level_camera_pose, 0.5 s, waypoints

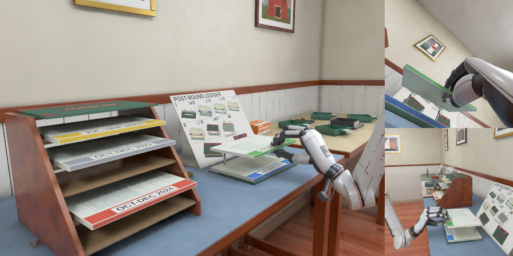R 279 244 1013, -69 6 72, -5 -100 3, 4, tips 18 39 179, 29 64 169, 7 64 165, -16 68 165, -39 81 155. Base. Camera 351, 0 18 98, 100 2 0
R570561503431506572495400503004t500500500i500500500m500500500r500500500l500500500 B500500500

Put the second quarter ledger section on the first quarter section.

R569564504431508572495400506000t502529492i500491495m500489492
